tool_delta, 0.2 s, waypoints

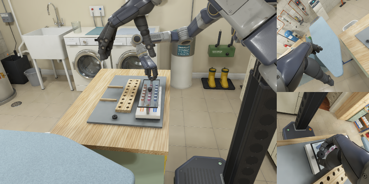R 54 513 1044, 0 100 0, 58 0 -82, 21, tips 15 29 124, 24 65 125, 6 64 125, -10 41 62, -21 39 56. L -31 156 464, 0 100 0, 99 0 -15, 96, tips 15 12 123, 21 -106 124, 4 -106 125, -13 -107 122, -28 -104 102. Base. Camera 627, -2 50 86, 100 5 0

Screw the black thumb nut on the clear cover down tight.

R500500501499499545485t502516495i499493498m500492498r500500497l500500498 L500500500500500500500 B500500500
